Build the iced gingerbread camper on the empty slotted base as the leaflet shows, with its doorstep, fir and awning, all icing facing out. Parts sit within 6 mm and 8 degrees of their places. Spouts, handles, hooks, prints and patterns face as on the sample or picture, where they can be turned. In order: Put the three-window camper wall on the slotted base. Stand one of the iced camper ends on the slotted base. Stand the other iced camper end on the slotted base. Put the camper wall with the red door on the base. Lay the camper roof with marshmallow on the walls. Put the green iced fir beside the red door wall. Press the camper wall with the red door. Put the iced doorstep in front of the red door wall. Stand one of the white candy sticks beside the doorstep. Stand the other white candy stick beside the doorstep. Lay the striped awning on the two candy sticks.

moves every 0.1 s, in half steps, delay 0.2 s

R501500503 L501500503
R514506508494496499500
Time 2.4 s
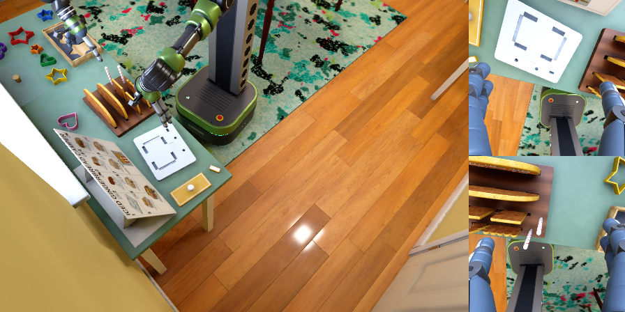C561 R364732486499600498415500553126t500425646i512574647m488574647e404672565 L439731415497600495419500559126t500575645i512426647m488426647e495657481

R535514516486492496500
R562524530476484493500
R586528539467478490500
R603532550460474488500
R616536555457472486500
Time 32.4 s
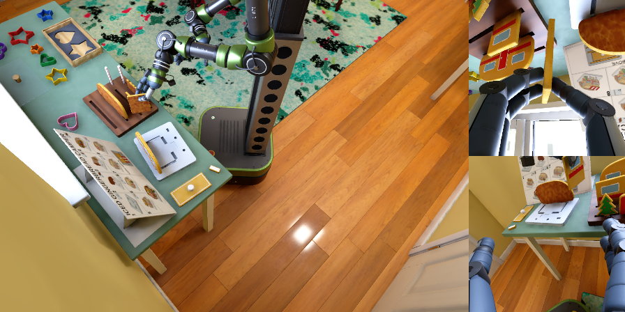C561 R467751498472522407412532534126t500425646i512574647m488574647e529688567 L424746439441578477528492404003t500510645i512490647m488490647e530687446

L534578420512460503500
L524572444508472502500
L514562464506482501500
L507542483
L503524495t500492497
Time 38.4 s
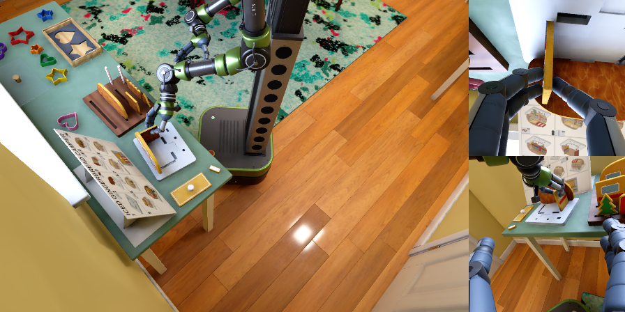C561 R467751498472522407412532534126t500425646i512574647m488574647e529688567 L432769420449579466556500417007t500512645i512488647m488488647e526688453

hold
hold
Li500498500
hold
hold
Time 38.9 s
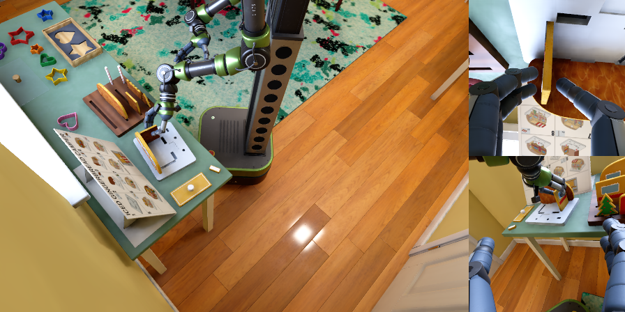C561 R467751498472522407412532534126t500425646i512574647m488574647e529688567 L432769420449579466556500417023t500520645i512481647m488480647e526688453

L498498503
L501486505
L507468509
L513444510498498499500
L513426501497494501500
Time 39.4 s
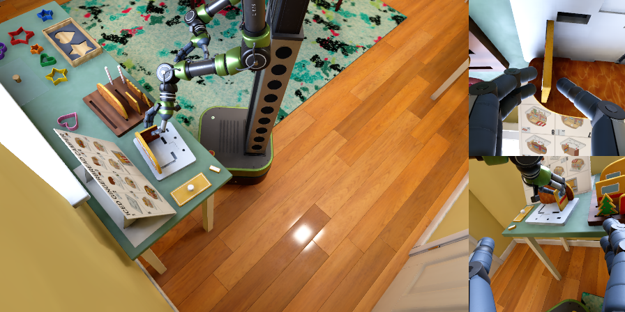C561 R467751498472522407412532534126t500425646i512574647m488574647e529688567 L432768420449579466556500417024t500521645i512480647m488480647e527688453

L505412473495482504500
L496408440493470508500
L491410413491458511500
L493414398489454510500
L501418389488454512500
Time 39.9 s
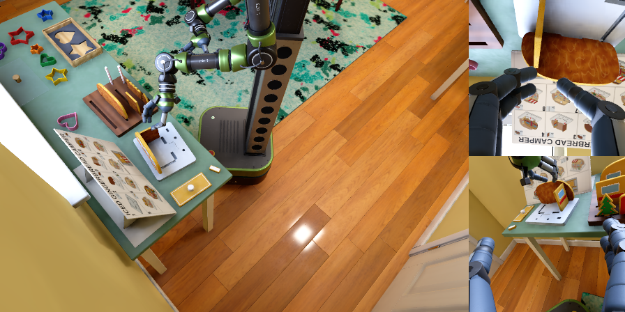C561 R467751498472522407412532534126t500425646i512574647m488574647e529688567 L434752415451577459564500423024t500521645i512480647m488480647e531687453

L509420387489456514500
L521420387490458517500
L530420390489460519500
L540420393488462521500
L546422395488462521500
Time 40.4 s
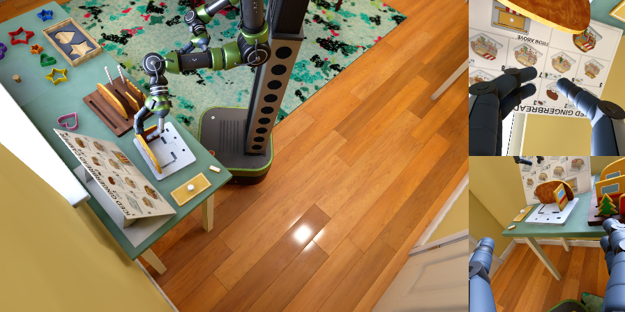C561 R467751498472522407412532534126t500425646i512574647m488574647e529688567 L435735392459569441584503446024t500521645i512480647m488480647e525688458

L554424397488464521500
L559426400488464521500
L565428402486466520500
L569428404485466521500
L571428405485468521500
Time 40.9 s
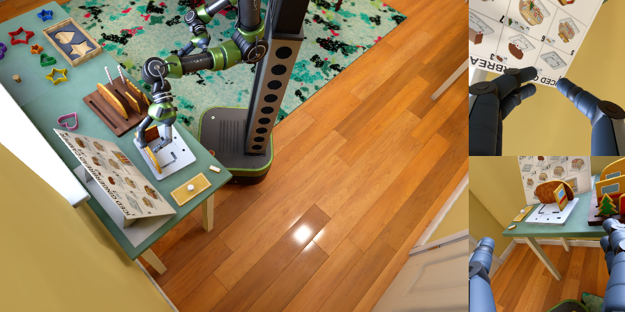C561 R467751498472522407412532534126t500425646i512574647m488574647e529688567 L446719371466559426594513467024t500521645i512480647m488480647e522689461

L574430407485468521500
L574430407485470521500
L576432408485470521500
L573436413484472519500
L568442421485474517500
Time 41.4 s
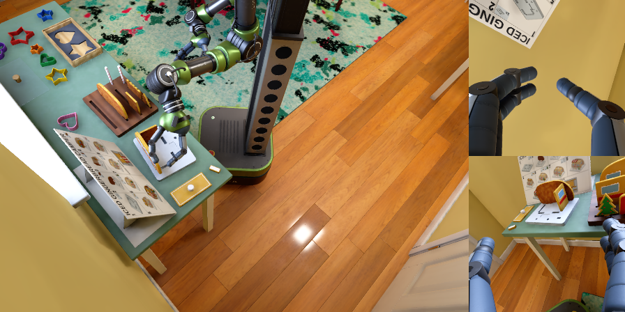C561 R467751498472522407412532534126t500425646i512574647m488574647e529688567 L461705351475547415596525486024t500521645i512480647m488480647e517689463

L557452436487478513500
L544460449491484511500
L526476471493490508500
hold
hold
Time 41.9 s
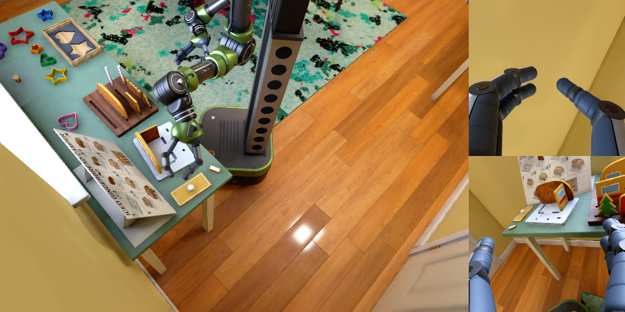C561 R467751498472522407412532534126t500425646i512574647m488574647e529688567 L473694336484538409594535498024t500521645i512480647m488480647e511690459

hold
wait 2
B498503502
B492511507
B484521513
B476531518
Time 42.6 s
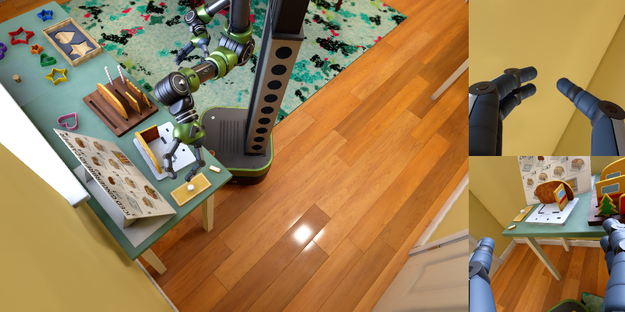C561 R467751497472522407412532534126t500425646i512574647m488574647e529688567 L475693335485536408593536499024t500521645i512480647m488480647e510690458

B469539523
L506504494 B465545527
B461549531
L500494512500500500500 B459551532
B458552533
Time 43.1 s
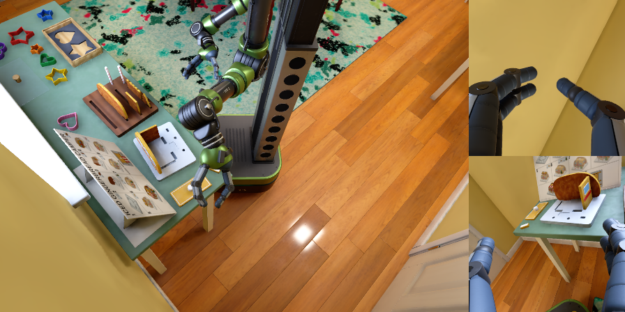C561 R481751476478522405409532528126t500425646i512574647m488574647e539688551 L500694314492536407593536506024t500521645i512480647m488480647e527690440

B460550532
B463548530
B467542526
B472535522
B479527516
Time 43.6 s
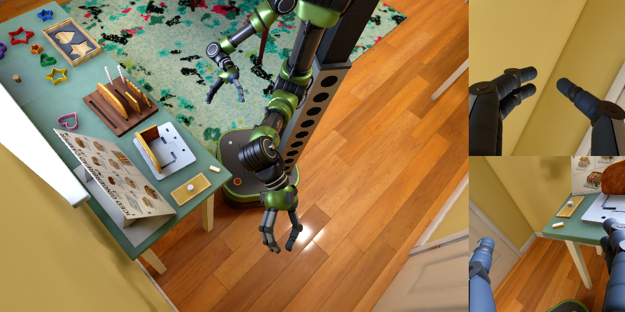C561 R507751445489522403407532517126t500425646i512574647m488574647e555688525 L544693287502537407592536516024t500521645i512480647m488480647e556690414

B487517510
hold
hold
hold
hold
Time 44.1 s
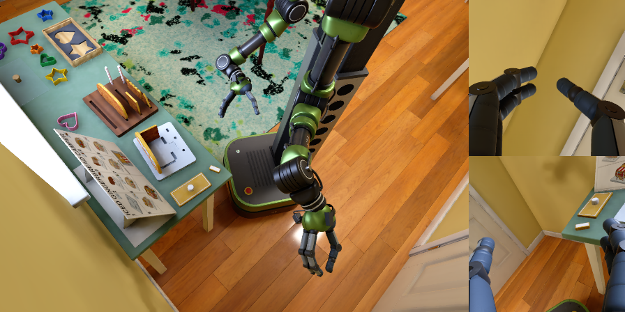C561 R519751433494522403406532513126t500425646i512574647m488574647e564688515 L564693277507536407591536521024t500521645i512480647m488480647e570690404

hold
hold
L502498501
hold
hold
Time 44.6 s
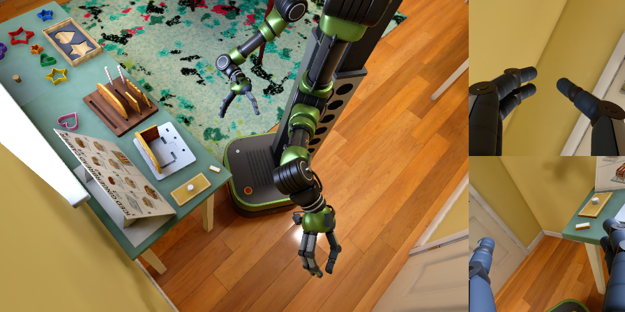C561 R519751432495522403406532512126t500425646i512574647m488574647e564688516 L564694276507537407591536521024t500521645i512480647m488480647e570690403

hold
R502506501 L502504501
R502516501e500516500 L502516501e500516500
R502530501e500532500 L502530501e500532500
R502544501e502548501 L501546503e500548500
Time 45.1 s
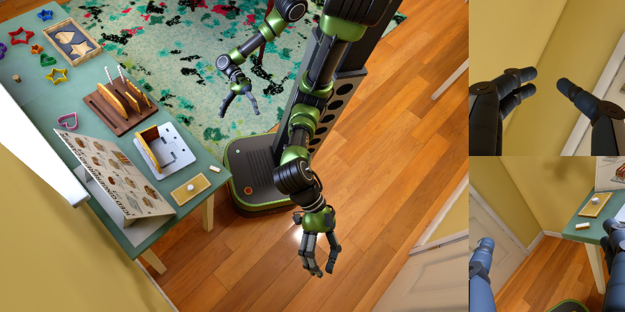C561 R519752433495522403406532512126t500425646i512574647m488574647e564688516 L564693276507536407591536521024t500521645i512480647m488480647e570690403

R500556500e498556499 L501556503e500554500
R500566500e493558496 L501566503e501556503
R499564502e493558496 L502564501e501556503
R501560503e497556498 L502560501e500556500
R501556503e500556500 L502556501e500556500
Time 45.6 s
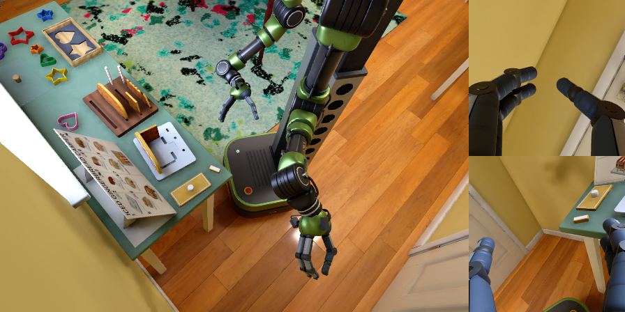C561 R519761432495522403406532512126t500425646i512574647m488574647e563696516 L564702276507537407591536521024t500521645i512480647m488480647e570698403

R502556501e500556500 L502556501e500556500
R502554501e500556500 L501554503e500556500
R502556501e500556500 L501554503e500556500
R500556500e500556500 L501554503e500556500
R500558500e500556500 L502556501e500556500
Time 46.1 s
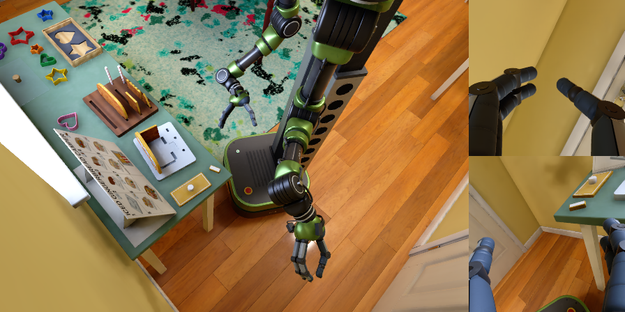C561 R519772433495522403406532512126t500425646i512574647m488574647e563707515 L564715276507537407591536521024t500521645i512480647m488480647e570709404

R500556500e500556500 L502556501e500556500
R502554501e500556500 L502554501e500556500
R501552503e502556501 L502552501e500556500
R501554503e502556501 L502554501e500556500
R501556503e500556500 L502554501e500556500
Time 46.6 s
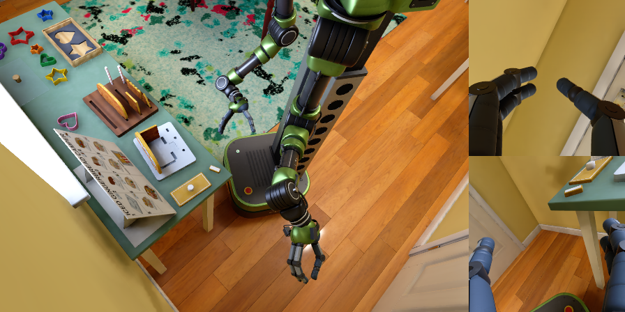C561 R519784432494522403406532512126t500425646i512574647m488574647e563718515 L564726276507537407591536521024t500521645i512480647m488480647e570721404

R502554501e500556500 L499554502e500556500
R500550500e503554502 L499548502e499556497
R500540500e509554505 L499540502e498556496
R500528500e509540505 L502528501e498542496
hold
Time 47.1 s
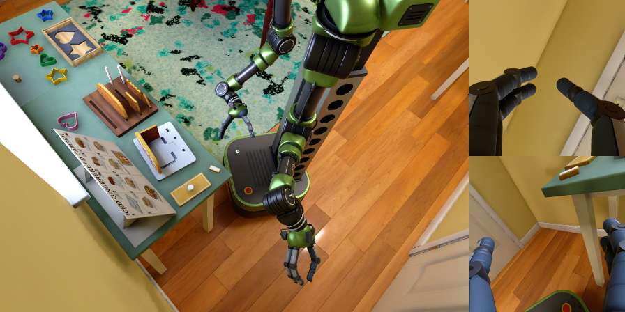C561 R519795433495522403406532512126t500425646i512574647m488574647e563729515 L564737276507537407591536521024t500521645i512480647m488480647e570732404

R502506501
hold
hold
hold
R483486506502504492500t500502500i500498500m500498500
